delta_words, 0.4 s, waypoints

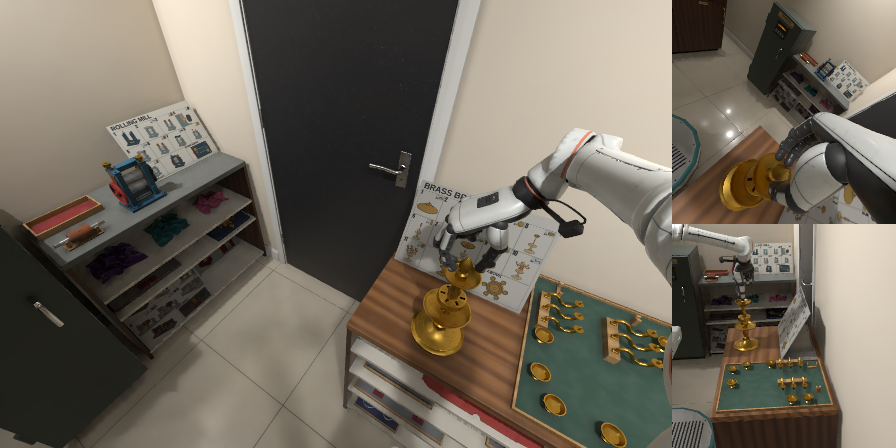R 296 506 434, 13 99 -4, -92 14 37, 36, tips 22 38 177, 34 95 178, 9 95 178, -14 57 94, -30 56 84. Base. Camera 1591, 0 67 75, 100 0 0

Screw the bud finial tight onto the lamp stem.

R down 1 tipnear 1 ccw 33 close 10t500505500i500495500m500495500r500500500l500500500 B500500500
